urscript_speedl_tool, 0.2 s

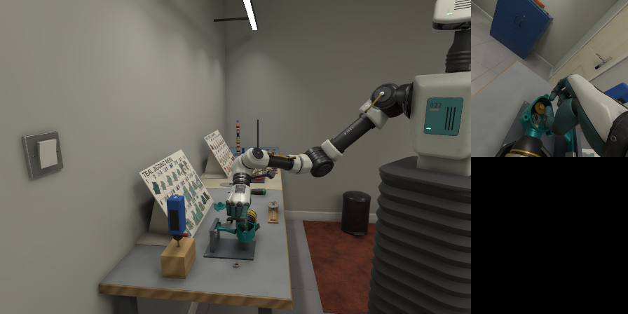R 17 407 808, -3 97 -23, -13 -23 -96, 5, tips 18 33 106, 18 62 109, 7 45 65, -10 42 57, -22 41 52. Base. Camera 1300, 0 21 98, 100 2 0

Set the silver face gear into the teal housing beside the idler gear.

speedl(in_tool([0.003, 0.007, -0.086, 0.00, 0.00, 0.00]), a=5)
rq_move(242)
set_thumb([0.000, 0.000, 0.000])
set_index([0.000, 0.000, 0.000])
set_middle([-0.003, 0.002, 0.020])
set_ring([0.003, -0.007, 0.018])
set_little([0.000, -0.001, 0.008])
set_base([0.000, 0.000, 0.00])
